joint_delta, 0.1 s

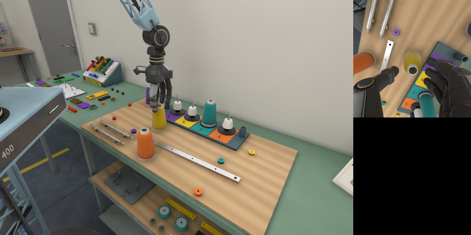R joints -56 32 -15 117 14 33 -42, 482 393 141, 1 0 -100, 29 96 0, 67, tips 0 -46 176, 30 44 178, 0 44 178, -30 43 178. Torso joints 592. Base. Camera 531 -416 526, 3 87 -49, 100 -3 2

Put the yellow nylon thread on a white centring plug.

R511522512502508474492485t500508500i500491500m500491500r500491500 B500500500
